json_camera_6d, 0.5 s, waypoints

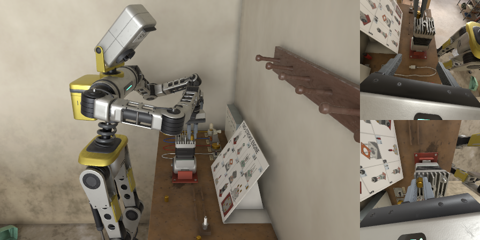R 56 75 1406, 0 92 38, -98 8 -20, 16. L 58 -41 1611, -13 88 -46, -99 -7 14, 90. Base. Camera 830, 1 -92 -38
{"right": {"position": [0.056, 0.075, 1.406], "rotation": [0.217, 0.375, -0.901, -0.976, 0.082, -0.201], "gripper": 0.016}, "left": {"position": [0.058, -0.041, 1.611], "rotation": [-0.093, -0.469, -0.879, -0.987, -0.071, 0.142], "gripper": 0.090}, "base": [0.000, 0.000, 0.000]}

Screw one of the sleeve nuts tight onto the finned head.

{"right": {"position": [0.056, 0.075, 1.406], "rotation": [0.216, 0.375, -0.902, -0.977, 0.082, -0.199], "gripper": 0.031}, "left": {"position": [0.058, -0.041, 1.611], "rotation": [-0.093, -0.468, -0.879, -0.987, -0.070, 0.142], "gripper": 0.090}, "base": [0.000, 0.000, 0.000]}
